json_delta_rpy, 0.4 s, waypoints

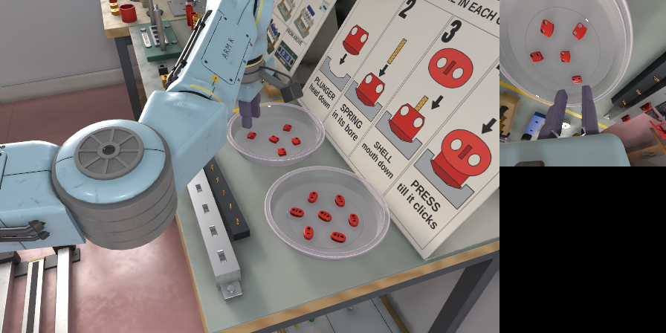R 668 193 49, 5 0 -100, -69 -73 -3, 24. Base. Camera 499 -358 445, 22 72 -66, 95 -31 -2

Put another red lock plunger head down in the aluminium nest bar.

{"arm": {"position": {"x": 6.9, "y": -2.1, "z": -33.9}, "rotation": {"roll": 0.0, "pitch": 3.0, "yaw": -0.8}, "grip": 0.32}, "base": {"forward": 0.0, "left": -0.2, "turn_left": 0.0}}
